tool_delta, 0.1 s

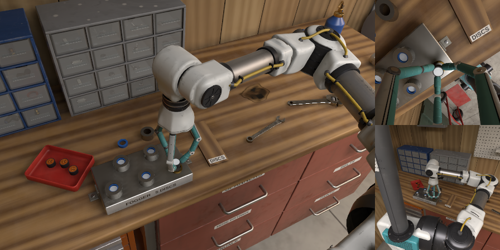R -6 659 504, 0 100 0, 76 0 -66, 19, tips 0 -14 199, 14 8 199, -15 9 199. Camera 725, 3 72 69, 100 -4 0

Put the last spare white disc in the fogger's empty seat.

R500499510500500500485t500507498i490494497m509495497
